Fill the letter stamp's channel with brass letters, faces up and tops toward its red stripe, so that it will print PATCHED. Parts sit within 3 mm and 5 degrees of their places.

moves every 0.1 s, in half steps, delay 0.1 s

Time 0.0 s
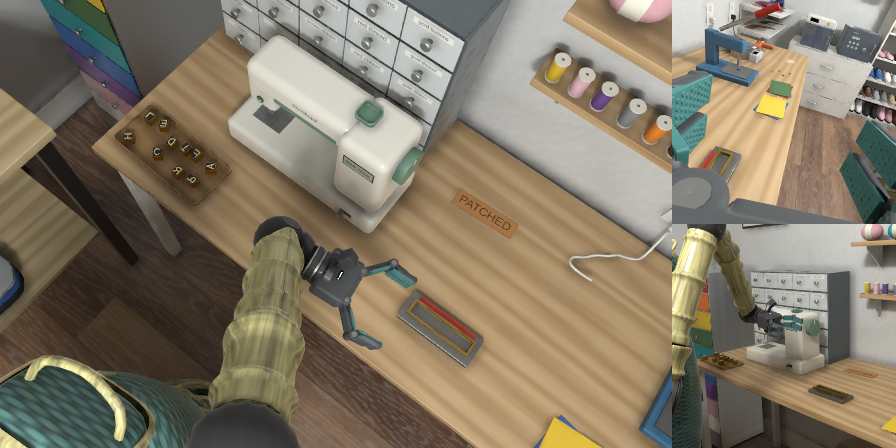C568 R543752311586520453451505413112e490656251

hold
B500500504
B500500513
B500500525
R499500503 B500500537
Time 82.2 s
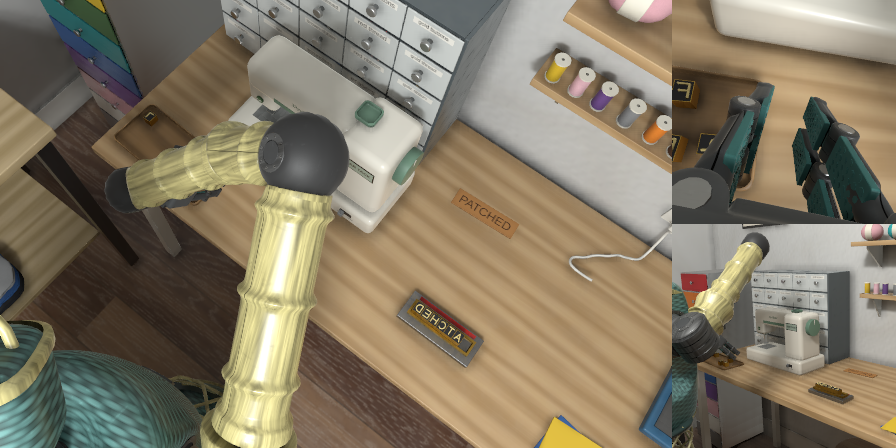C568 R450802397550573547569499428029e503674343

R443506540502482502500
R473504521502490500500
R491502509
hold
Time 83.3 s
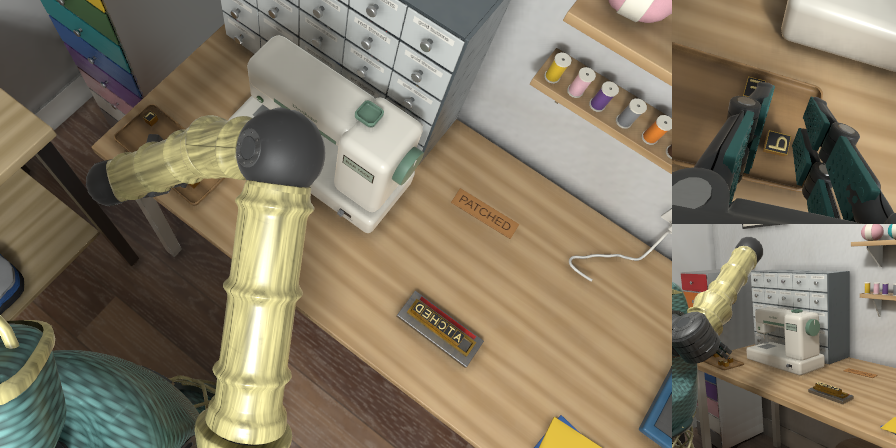C568 R439804404544573553577500436029e496677347

R505518495
R504524497
R502526498
R500522498
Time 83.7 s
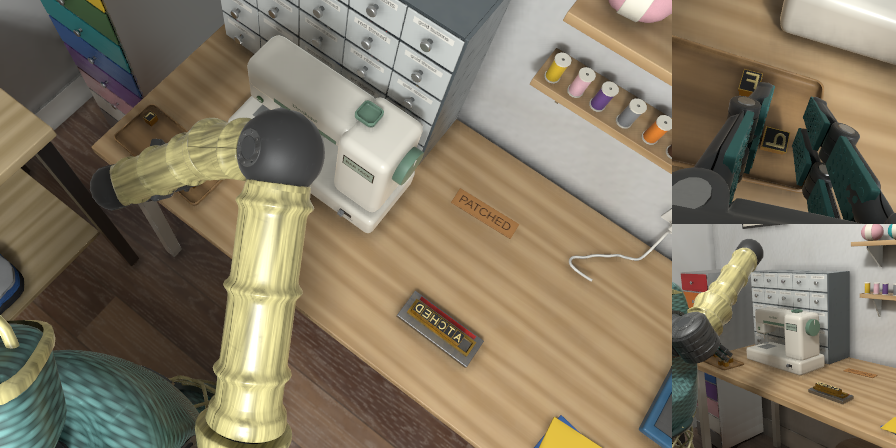C568 R440808403544573553577500436029e496679348

R498516498
hold
R500502500
R500500500500500500485
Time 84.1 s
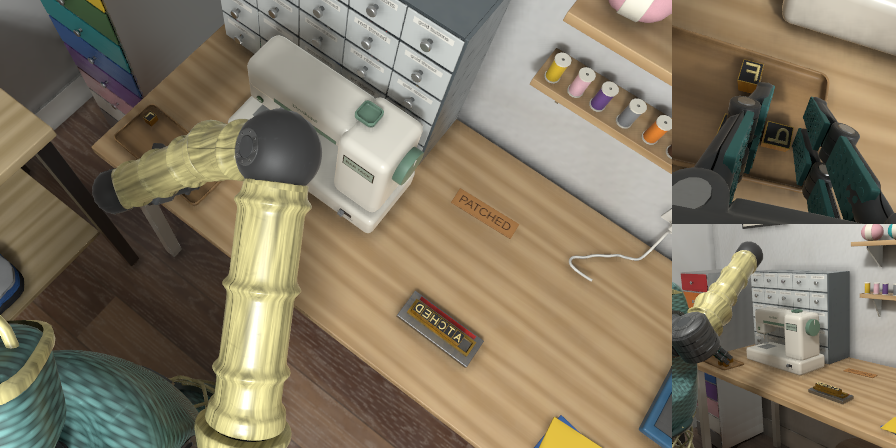C568 R439811403544573553577500436029e495682349

hold
hold
hold
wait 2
R500486500
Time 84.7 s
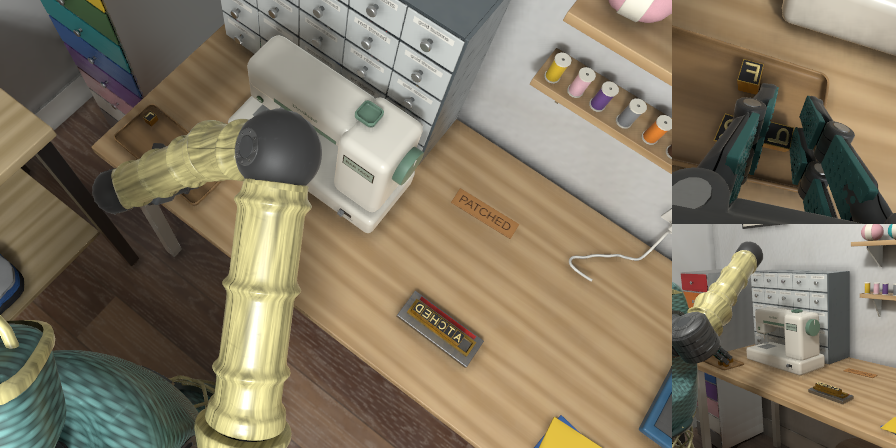C568 R439811403544573553577500436023e495682349

R500472500
R500456500
R500450498
R506454497500498502500
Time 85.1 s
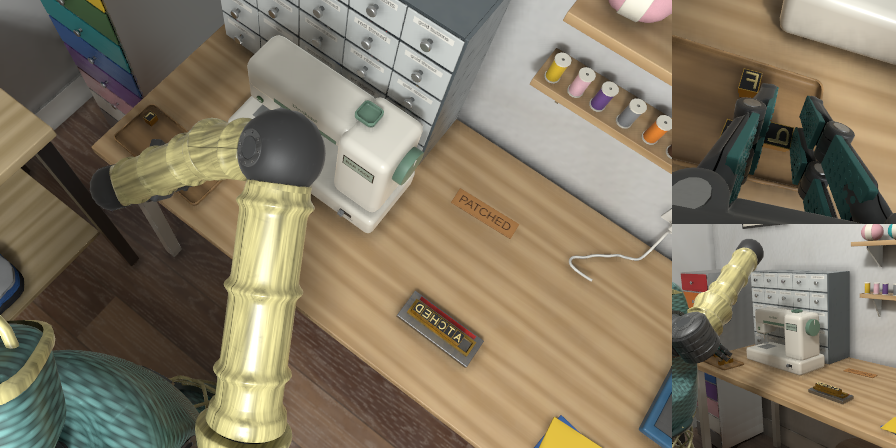C568 R439805403544573553577500436023e496678347

R517466492498494502500
R543482477496486502500
R571494462496480503500
R592500451493474505500e611472447
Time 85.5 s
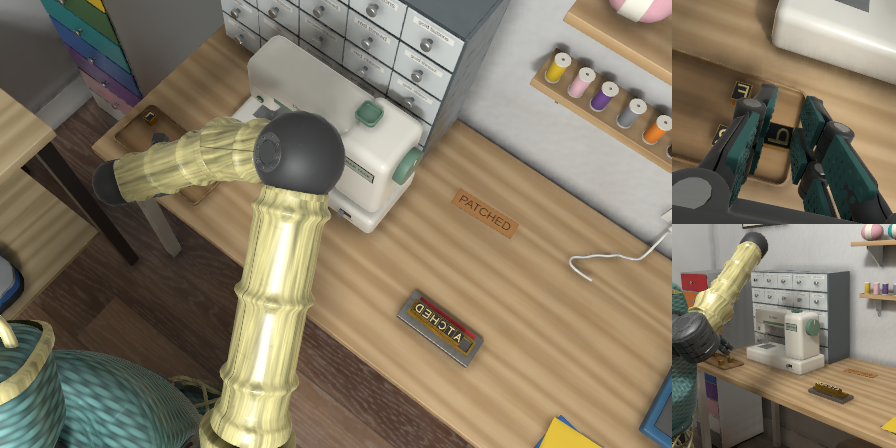C568 R444798400540574554581500441023e504672342

R605502444491470505500e627472431
R608500440491468505500e635478417
R608500440492468503500e634484409
R608500440492468501500e629486399
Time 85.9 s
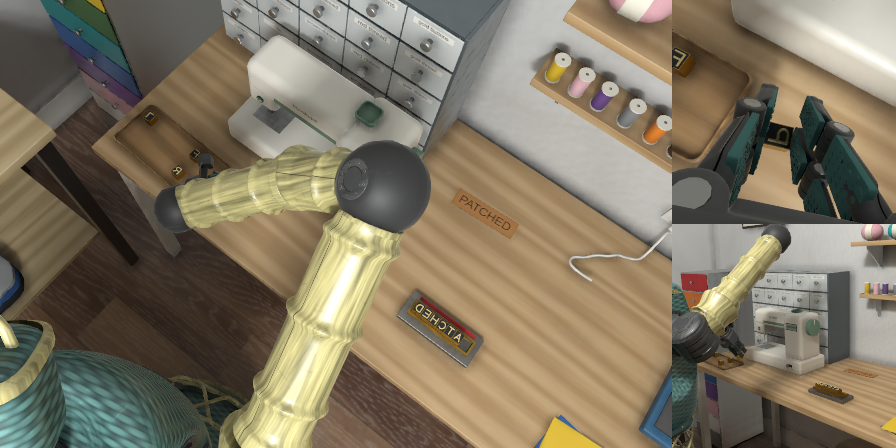C568 R466798389524578557592500460023e532667327

R606500438492468501500e622490388
R604500438494468501500e611492378
R606500438494468501500e600490369
R606500436494468499500e587492363
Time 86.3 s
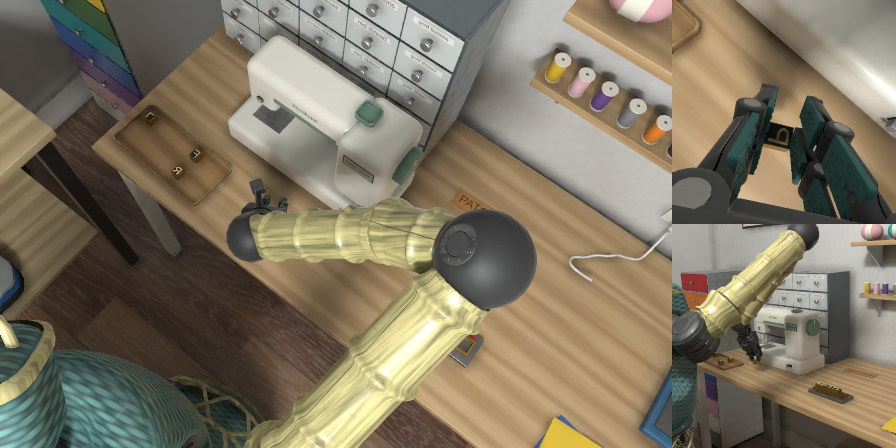C568 R490798376509581558599500484023e559665303

R604500436496468500500e571488361
R602500436498468500500e551484361
R603500434498468500500
R603500434498468498500
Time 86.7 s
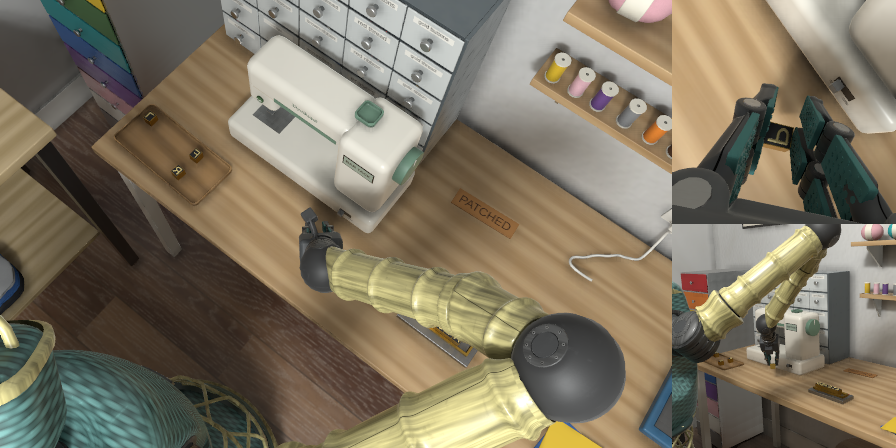C568 R513798362494582556599501510023e577663272

R605498434500470498500
R607498432502470500500
R607498430502468500500
R607498430502468500500
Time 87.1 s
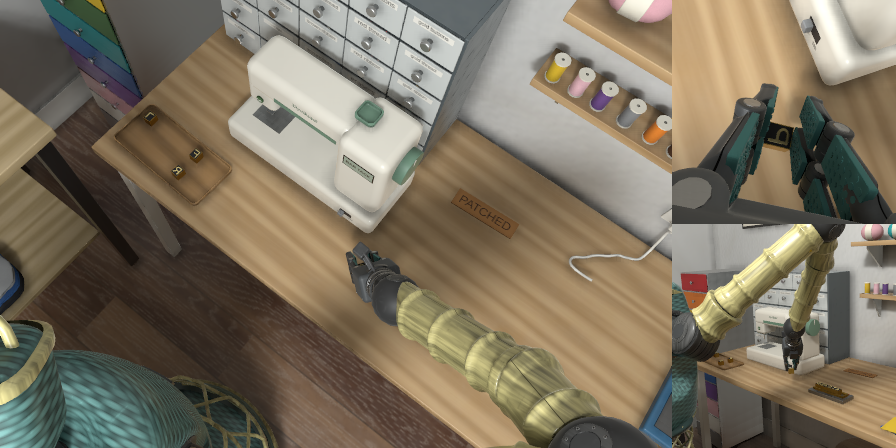C568 R536798347479581555594501534023e579658246

R607500430504468500500
R607500428504468500500e501500444
R609502426506468503500e508510449
R609504428506468503500e511518459
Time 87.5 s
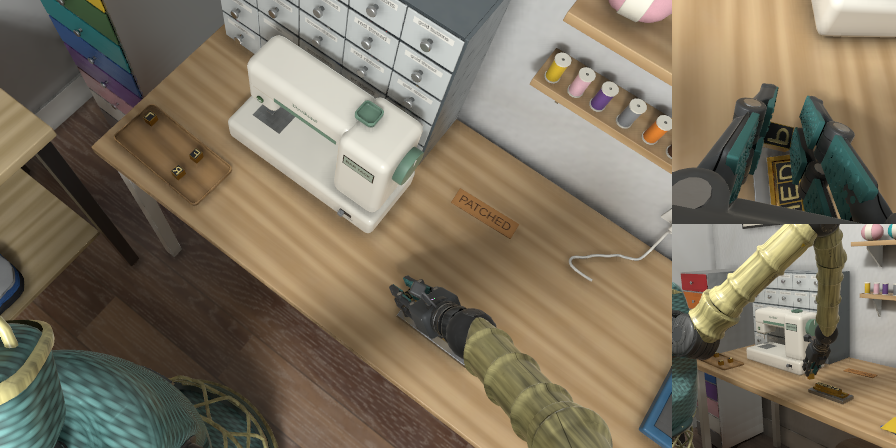C568 R559798331465578551582500557023e578656230

R607506432503468504500e518526468
R598506437503472504500e521530476
R583508447504476502500e520530484
R554504466502484502500
